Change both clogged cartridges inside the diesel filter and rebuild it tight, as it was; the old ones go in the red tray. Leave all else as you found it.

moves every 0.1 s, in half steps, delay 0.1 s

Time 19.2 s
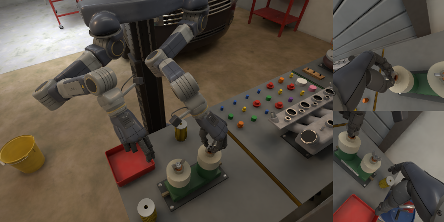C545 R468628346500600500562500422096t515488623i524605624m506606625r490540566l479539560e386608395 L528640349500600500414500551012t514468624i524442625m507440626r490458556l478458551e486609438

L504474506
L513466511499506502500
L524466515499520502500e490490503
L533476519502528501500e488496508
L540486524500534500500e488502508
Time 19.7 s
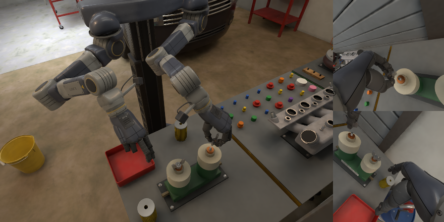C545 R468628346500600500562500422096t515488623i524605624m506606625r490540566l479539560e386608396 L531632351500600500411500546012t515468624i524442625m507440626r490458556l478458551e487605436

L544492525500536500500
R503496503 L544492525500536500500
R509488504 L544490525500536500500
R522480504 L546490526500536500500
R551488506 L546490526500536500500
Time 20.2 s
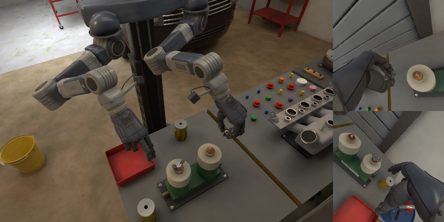C545 R469626346500600500562500422096t515488623i524605624m506606625r490540566l479539560e387608395 L543630357499600500432499573012t515468624i524442625m507440626r490458556l478458551e485606437

R579502506500498500500 L546490526498536499500e511482487
R595508508 L546492526500536500500
R600510508500498500500e573486453 L544492525501536498500
R602510508500496500500e574482457 L544490525501536498500
R602508508 L543490527500536500500
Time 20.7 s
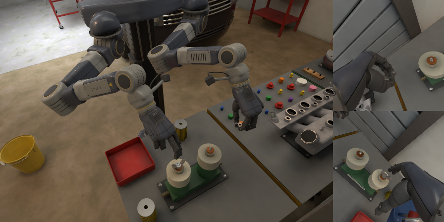C545 R492628347500600501563501423096t515488623i524605624m506606625r490540566l479539560e401604383 L555628363500600500460500592012t515468624i524442625m507440626r490458556l478458551e489601433

R602508508498498499500 L543490527500538500500
R602510508498498499500 L544490525500536500500
R600514508498498499500e584492480 L542490524500534500500
R595522508498498499500e580494487 L538494523500532500500
R572544508498498499500 L528504517499524502500
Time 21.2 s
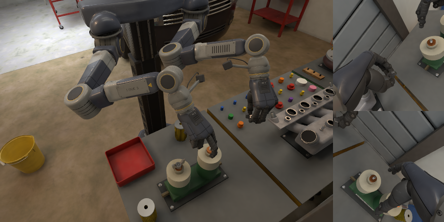C545 R520631348499600500565501424096t515488623i524605624m506606625r490540566l479539560e425601375 L567626369500600500492500600012t515468624i524442625m507440626r490458556l478458551e501597426

R545564506 L517516513499514502500
R518560503 L506512507500506500500t502490497m499508496r500499500
R503544503
R497522503
hold
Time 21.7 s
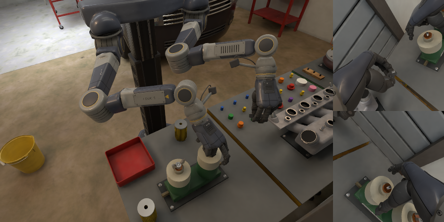C545 R529645349500600500566500425096t515488623i524605624m506606625r490540566l479539560e434607375 L570628370500600500502500600012t516468624i524442625m506441625r490457556l478458550e506596424

hold
hold
L501500503
hold
L499500502t500489497m500506498
L499500502
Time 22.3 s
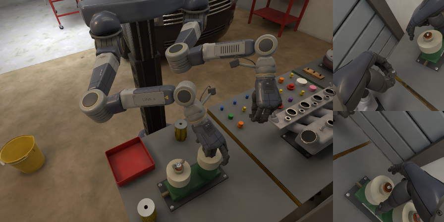C545 R529645349500600500566500425096t515488623i524605624m506606625r490540566l479539560e433608375 L570628370500600500502500600012t516468624i524442625m506441625r490457556l478458550e506596424

hold
hold
R499510502t500504501i500493501m500496500
R499520502t500512501i500485501m500488500
R499526504i500486501m500488500e499508502
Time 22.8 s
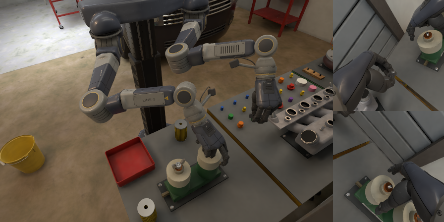C545 R529647349500600500566500425096t515490624i524601625m506604625r490540566l479539560e433608375 L570628370500600500502500600012t515468624i524442625m506440625r490457556l478458550e506596424

R499524504t500513500i500489500m500488500 Le503496499
R499514504500498500500t500505500i500501500m500488500
R499504502t500506501i499499500m500499500
Rt500514501i499493501m500497500r500500498l500500498
Rt500523501i499488501m500493500r500500497 L501500503
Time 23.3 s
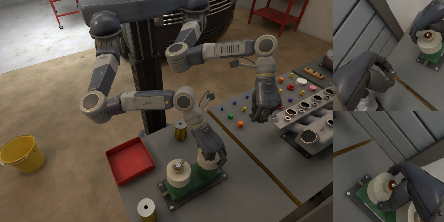C545 R528651349500600500566500425079t516499624i524592625m506593625r490540566l479539560e433610376 L570628370500600500502500600012t515468624i524442625m506440625r490457556l478458550e506596424

Rt500525500i499488500m500491499r500500497l501500497
R499498502i499487500m500490499r500500497
R500486500r500500497l501500497
R500466500r500500497
R501438503r500500497l500500498
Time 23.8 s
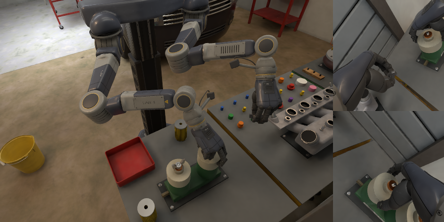C545 R528649349499600500566501425076t515500624i524591626m506592625r490540561l479540556e433609376 L570629370499600500502500600012t515468624i524442625m506440625r490457556l478458550e506596424

R499416504i499488500r500500497l500500498
R495406507e508450490
R492410510500502500500r500501498l500501498e501450492
R478432518
R464460527500502500500
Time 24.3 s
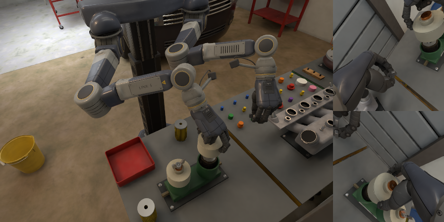C545 R527628350500600500566500425076t515500624i524591625m506592625r490540558l479540553e434599374 L570628370500600500502500600012t515468624i524442625m506440625r490457556l478458550e506596424

R447488540500504500500r499501499l500501499
R432508549500504500500e439516509
R421522556500504500500e432522515
R421532558502506501500r500501499l500501499e428528520
R426546555502506501500e434538527
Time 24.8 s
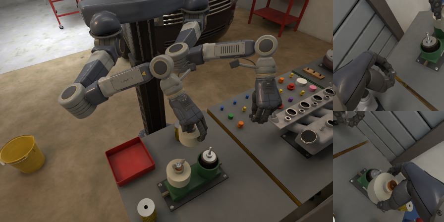C545 R510629362500600500563499422076t515500624i524591625m506592625r490541557l478541552e420601376 L570628370499600500502500600012t515468624i524442625m506440625r490457556l478458550e506596424

R434560550e436546534
R449576539502502501500e445552537
R464590527500502500500e457554540
R481598516499502502500e472554534
R495600509e484550530
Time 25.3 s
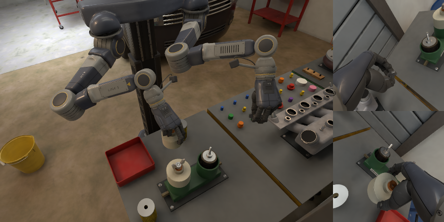C545 R495650372501600500560500420076t515500624i524591625m506592625r490542556l478542551e403614385 L570628370500600500502500600012t515468624i524442625m506440625r490457556l478458550e506596424

R500598504e491548531
R501592503e494542528
R500574504e496534522
R499554504e498524516
R499534502t502524499r500501500e498514510
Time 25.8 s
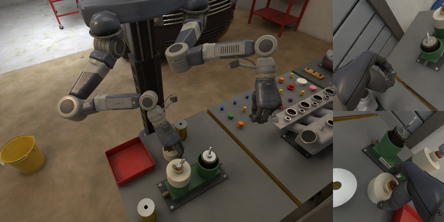C545 R495674372500600500560500420076t515500624i524591625m506592625r490542556l478542551e400626394 L570628370500600500502500600012t515468624i524442625m506440625r490457556l478458550e506596424

R501520503e500508504 Lt500490497m499507496
R501506503
hold
hold
R501500503t500512501i499494501m500495500
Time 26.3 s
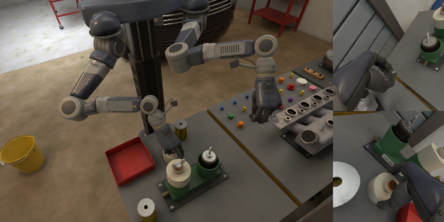C545 R495679372500600500560500420076t516501624i524591625m506592625r490543556l478542551e400628395 L570628370500600500502500600012t515468624i524442625m506441625r490457556l478458550e506596424

Rt500499500i500499500m500499500
Rt500498500i500501500m500501500
R499498502t500498500i500503500m500503500
R499482502t500497500i500504500m500504500
R501460503t500493500i500508500m500508500r500499502l500499501
R500432504t500494500r500500504l501498504
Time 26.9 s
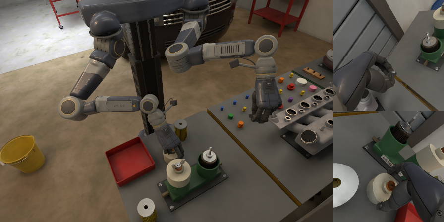C545 R495676372500600500560500420085t515496624i524596625m506596625r490543556l478542551e400628395 L570628370500600500502500600012t515468624i524442625m506441625r490457556l478458550e506596424

R501410503t500497500r500499503l500499503e507460471
R504396501r500498506l501498505e512448462
R510394497r500498505l500500503e521446461
R525400486500498500500r500499505l500500503e535446458
R542408473500496500500r500500502l500500502e553446456
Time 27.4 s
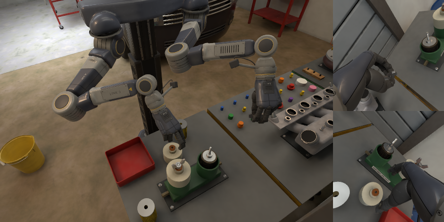C545 R496651371500600500560500420095t515491624i524601625m506602625r490540564l478540557e402617387 L570628370500600500502500600012t515468624i524442625m506441625r490457556l478458550e506596424

R561424463500496500500r500500502e567450457 L501498503500502500500t499490497m500506498
R575442453500496500500e576456462 L501498503
R584460446500494500500l501500501e580468470
R585470444500494500500e577472478
R579480449498496499500l500499501e572476484
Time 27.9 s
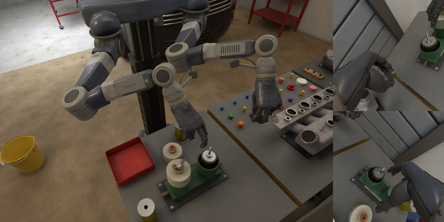C545 R515634358499600501564501423095t515492624i524601625m506602625r490540566l479540559e420604376 L570628370500600500503500600012t513468624i524442625m506440625r490457556l478458550e506596424

R571490454498496499500e566484490
R545510470
R520528486499498497500
R504524495l501500500 Lt502490497m500507497
R498508499498500499500
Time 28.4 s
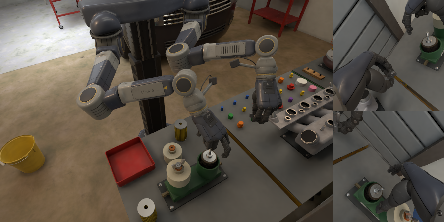C545 R528636350500600501566501425095t515492624i524601625m506602625r490540566l478539560e434602374 L570628370500600500503500600012t513468624i524442625m506440625r490457556l478458550e506596424

hold
hold
R501512503t500504500i499496500m500496500
R499528502t500512500i499488500m500488500
R499546502t500512500i500488500m500488500
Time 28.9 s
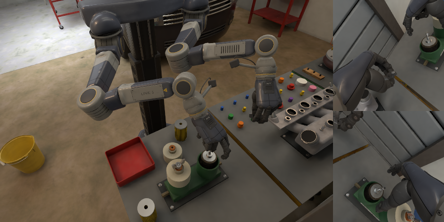C545 R528638349500600500566500425090t515494625i524598626m506600625r490540566l479539560e434603374 L570628370500600500503500600012t514468624i524442625m506440625r490457556l478458550e506596424

R499560502t500511500i500489500m500488500e495528507
R499568502498502499500t500512500i500489500m500488500e497530507
R501564503t500512500i500489500m500488500e499530508
R500550504t500511500i500489500m500488500
R499532502t499500500
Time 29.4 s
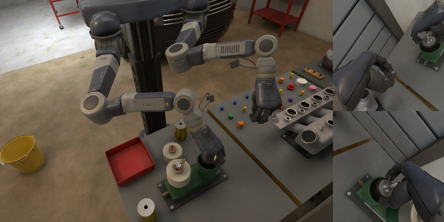C545 R528654349500600500566500425053t515512625i524580626m506580625r490540566l479539560e432611376 L570628370500600500503500600012t514468624i524442625m506440625r490457556l478458550e506596424

R499520502t500505499i500499499m500499499r500500499l500500499
Rt501514498i499498499m500497498r500500497l500500498
Rt502520497i499497499m500496498l501500497
Rt501517498i499495500m500494499r500500497
Rt501518498i499491499m500490499r500500497l501501497
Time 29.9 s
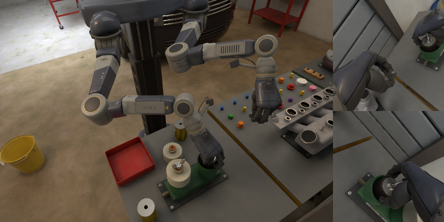C545 R528658349500600500566500425050t516514624i524579625m506580625r490540563l479539557e432614377 L570628370500600500503500600012t514468624i524442625m506440625r490457556l478458550e506596424

Ri499490499r500500497
Rr500500497l500500498
R499498502r500500497l500500498
R499484502
R499464502i499492499m500491498r500501497l500501498
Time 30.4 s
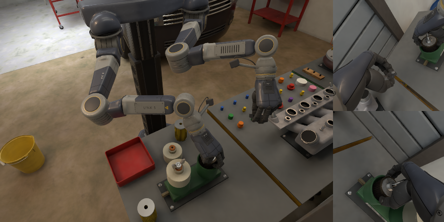C545 R528658349500600500566500425050t516513624i524578625m506579625r490540559l479540554e432614377 L570628370500600500503500600012t514468624i524442625m506440625r490457556l478458550e506596424

R501436503500500500500
R500414504e511454487
R500396504r499501499l500501499e509444486
R500390504e515444489
R500392504e516444491
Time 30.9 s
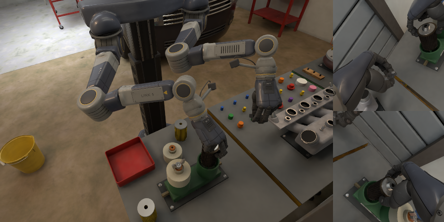C545 R528637349500600500565500424050t516513624i524578625m506579625r490541557l479541552e433604375 L570628370500600500503500600012t514468624i524442625m506440625r490457556l478458550e506596424

R501400503r500502499e517448494
R499418502e514458497
R494440504e507468498
R478468507500502500500e487486500
R458492510500506500500e468502501 Lt503490497
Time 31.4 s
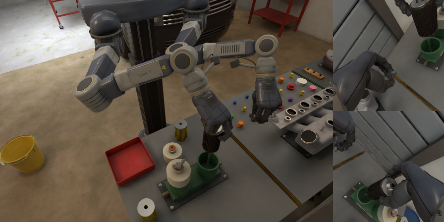C545 R527615349500600500566500424050t516513624i524578625m506579625r490543556l478541551e436592373 L570628370500600500503500600012t514468624i524442625m506440625r490457556l478458550e506596424

R435508514500508500500e447516504
R416516518500508500500e426520509
R404520522500510500500
R397522523500510500500
R397522523500510500500
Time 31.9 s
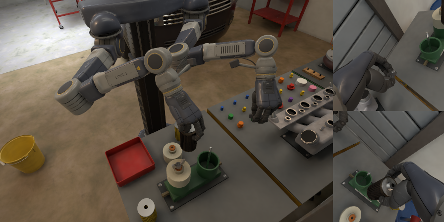C545 R506619353500600500559499419050t516513624i524578625m506579625r490543556l478541551e419596375 L570628370500600500503500600012t516468624i524441625m506441625r490457556l478458550e506596424

R397524523501510503500e411528539 Lt500490497
R397524523501512503500e414526547
R400524522502512501500e415532556
R402530523500510500500e422538567
R406540522499508502500e424544576
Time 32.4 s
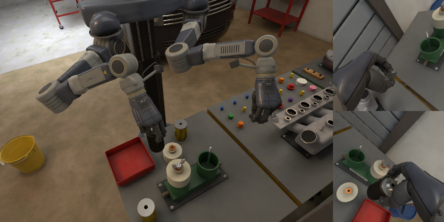C545 R478626359501600500550500414050t516513624i524578625m506579625r490543556l478541551e394605388 L570628370500600500503500600012t515468624i524441625m506441625r490457556l478458550e506596424

R422556520499508502500e440552580
R439574515502506501500e455556581
R462582509502504501500
R483582506t500518497
R494564504
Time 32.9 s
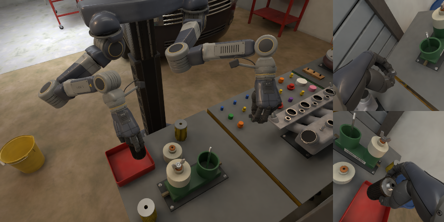C545 R461645363500600500545500411050t516513624i524578625m506579625r490543556l478541551e379620410 L570628370500600500503500600012t515468624i524441625m506441625r490457556l478458550e507596424

R499542502
R501520503
hold
hold
Lt499490497
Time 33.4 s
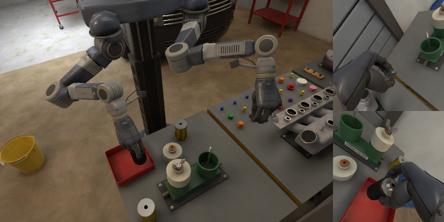C545 R460654363500600500545500411050t515513624i524578625m506579625r490543556l478541551e379626416 L570628370500600500503500600012t515468624i524441625m506441625r490457556l478458550e507596424

R501500503
R501516503
R500534504e501512515
R500544504e501516520
R501546503e503520520
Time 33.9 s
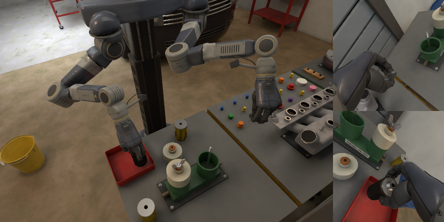C545 R460659363500600500545500411050t515513624i524578625m506579625r490543556l478541551e379628418 L570628370500600500503500600012t514468624i524442625m506440625r490457556l478458550e507596424

R501536503e503516514
R501520503
hold
R500500504
R500498504
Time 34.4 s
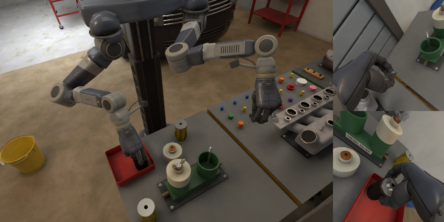C545 R460666363500600500545500411050t515513624i524578625m506579625r490543556l478541551e380631421 L570628370500600500503500600012t514468624i524442625m506440625r490457556l478458550e507596424

hold
R501498503t500514498i500494499m500493498
R501500503t500505500i500498500m500497500
Rt500499500i500501500m500501500
Rt500498500i500502500m500502500
R499496502t500497500i500504500m500504500
R499482502t500496500i500504500m500504500
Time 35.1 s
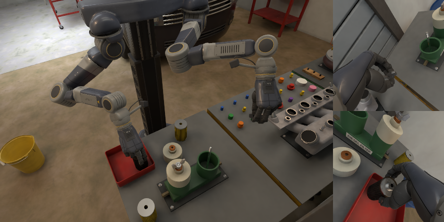C545 R461667363500600500545500411054t515511624i524579625m506580626r490543556l478541551e380631422 L570628370500600500503500600012t514468624i524442625m506440625r490457556l478458550e507596424

R501462503t500490500i500512500m500511500r500498504l500500503
R503444503t500488500i500515500m500514500l500499503
R509436510500498500500r500498507l501498506
R531456526500488500500r500500504e507478464
R554482544500480500500r500500504l500500503e516490463
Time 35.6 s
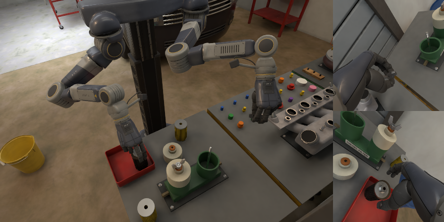C545 R461656363500600500546500411082t515499624i524595626m506595626r490541560l478540555e380627417 L570628370500600500503500600012t514468624i524442625m506440625r490457556l478458550e507596424

R571498556500474500500r500500502l500500502e528502459
R582504567500470500500r500500502l500500502e537506454
R585506568500468500500e548506447 Lt501490497i499505498
R585506568500468500500r500499501e555508446
R584506568498468499500r500499501e562508449
